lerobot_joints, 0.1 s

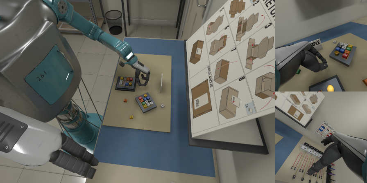R joints 126 54 -80 97 -92 97 -137, 472 -287 529, 0 0 -100, 100 0 0, 96, tips 15 -12 123, 21 106 124, 4 106 125. L joints 3 38 -18 112 25 -54 54, 451 236 54, 12 -43 -90, -97 -26 0, 5, tips 16 -31 124, 16 -58 125, 7 -44 68. Torso joints 404. Base. Camera 628 -307 818, -20 52 -83, 95 32 -3
{"right_j1.pos": 125.8, "right_j2.pos": 54.1, "right_j3.pos": -79.8, "right_j4.pos": 97.0, "right_j5.pos": -92.0, "right_j6.pos": 96.7, "right_j7.pos": -137.5, "right_grip.pos": 100, "right_thumb_x.pos": 15.0, "right_thumb_y.pos": -12.0, "right_thumb_z.pos": 123.1, "right_index_x.pos": 21.2, "right_index_y.pos": 105.6, "right_index_z.pos": 124.3, "right_middle_x.pos": 4.0, "right_middle_y.pos": 106.3, "right_middle_z.pos": 125.3, "left_j1.pos": 3.2, "left_j2.pos": 37.7, "left_j3.pos": -17.6, "left_j4.pos": 112.3, "left_j5.pos": 25.5, "left_j6.pos": -53.7, "left_j7.pos": 53.8, "left_grip.pos": 5, "left_thumb_x.pos": 15.8, "left_thumb_y.pos": -31.1, "left_thumb_z.pos": 124.2, "left_index_x.pos": 15.8, "left_index_y.pos": -58.5, "left_index_z.pos": 125.5, "left_middle_x.pos": 6.6, "left_middle_y.pos": -43.7, "left_middle_z.pos": 67.9, "t1.pos": 404.3, "forward.pos": 0.0, "left.pos": 0.0, "turn_left.pos": 0.0}

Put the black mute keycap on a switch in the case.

{"right_j1.pos": 125.7, "right_j2.pos": 54.1, "right_j3.pos": -79.8, "right_j4.pos": 97.0, "right_j5.pos": -92.0, "right_j6.pos": 96.7, "right_j7.pos": -137.5, "right_grip.pos": 100, "right_thumb_x.pos": 15.0, "right_thumb_y.pos": -12.0, "right_thumb_z.pos": 123.1, "right_index_x.pos": 21.2, "right_index_y.pos": 105.6, "right_index_z.pos": 124.3, "right_middle_x.pos": 4.0, "right_middle_y.pos": 106.3, "right_middle_z.pos": 125.3, "left_j1.pos": 10.0, "left_j2.pos": 34.7, "left_j3.pos": -23.7, "left_j4.pos": 114.1, "left_j5.pos": 14.7, "left_j6.pos": -69.4, "left_j7.pos": 53.8, "left_grip.pos": 0, "left_thumb_x.pos": 16.7, "left_thumb_y.pos": -36.7, "left_thumb_z.pos": 123.1, "left_index_x.pos": 16.7, "left_index_y.pos": -53.1, "left_index_z.pos": 123.8, "left_middle_x.pos": 6.6, "left_middle_y.pos": -43.7, "left_middle_z.pos": 66.4, "t1.pos": 404.3, "forward.pos": 0.0, "left.pos": 0.0, "turn_left.pos": 0.0}
